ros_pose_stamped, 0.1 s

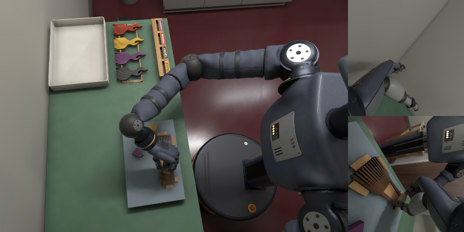R 449 70 77, -4 60 -80, -100 -6 0, 10, tips 15 29 124, 15 64 125, 7 45 63, -10 42 56, -22 42 51. L 510 341 348, 93 -30 -19, -32 -94 -8, 96, tips 15 12 123, 21 -106 124, 4 -106 125, -13 -107 122, -28 -104 102. Base. Camera 477 187 906, -6 -35 -93, -100 -1 7
right_pose: {position: {x: 0.4488, y: 0.0697, z: 0.0773}, orientation: {x: -0.689, y: 0.650, z: 0.233, w: 0.218}}
right_gripper: {position: 0.0103}
right_thumb: {thumb_x: 0.0153, thumb_y: 0.0293, thumb_z: 0.1243}
right_index: {index_x: 0.0150, index_y: 0.0644, index_z: 0.1252}
right_middle: {middle_x: 0.0066, middle_y: 0.0447, middle_z: 0.0633}
right_ring: {ring_x: -0.0104, ring_y: 0.0421, ring_z: 0.0561}
right_little: {little_x: -0.0219, little_y: 0.0417, little_z: 0.0512}
left_pose: {position: {x: 0.5097, y: 0.3413, z: 0.3476}, orientation: {x: 0.757, y: -0.150, z: 0.632, w: 0.074}}
left_gripper: {position: 0.0960}
left_thumb: {thumb_x: 0.0150, thumb_y: 0.0120, thumb_z: 0.1231}
left_index: {index_x: 0.0211, index_y: -0.1056, index_z: 0.1242}
left_middle: {middle_x: 0.0040, middle_y: -0.1062, middle_z: 0.1253}
left_ring: {ring_x: -0.0126, ring_y: -0.1069, ring_z: 0.1215}
left_little: {little_x: -0.0282, little_y: -0.1044, little_z: 0.1022}
base: {forward: 0.0000, left: 0.0000, turn_left: 0.000}

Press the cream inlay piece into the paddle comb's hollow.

right_pose: {position: {x: 0.4464, y: 0.0691, z: 0.0754}, orientation: {x: -0.708, y: 0.630, z: 0.239, w: 0.210}}
right_gripper: {position: 0.0000}
right_thumb: {thumb_x: 0.0163, thumb_y: 0.0470, thumb_z: 0.1184}
right_index: {index_x: 0.0176, index_y: 0.0466, index_z: 0.1195}
right_ring: {ring_x: -0.0106, ring_y: 0.0423, ring_z: 0.0559}
right_little: {little_x: -0.0214, little_y: 0.0413, little_z: 0.0516}
left_pose: {position: {x: 0.5094, y: 0.3408, z: 0.3479}, orientation: {x: 0.757, y: -0.151, z: 0.632, w: 0.074}}
base: {forward: 0.0001, left: 0.0000, turn_left: 0.000}
